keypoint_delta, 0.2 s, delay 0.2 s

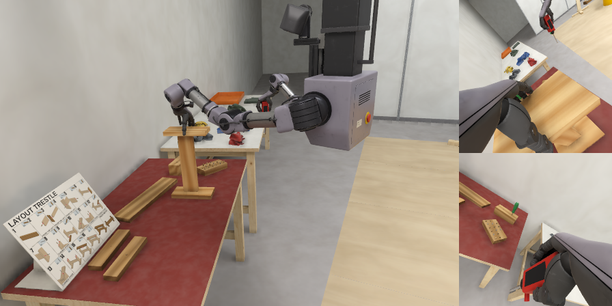R 196 463 1996, 0 100 0, -91 0 41, 33, tips -3 20 122, 22 65 124, 5 72 125, -14 78 121, -32 67 109. L -238 434 1551, -4 100 -4, -22 -5 -98, 94, tips 16 -4 127, 27 -114 118, 5 -113 120, -17 -112 119, -40 -105 101. Base. Camera 801, -2 34 94, 100 6 0

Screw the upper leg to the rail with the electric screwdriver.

R500499500487499507515499494t515545484i499480492m501485495r500493499l500500500 L499502500501498493502502502t500501500i500499500m500499499r500499500l500500500 B500500500
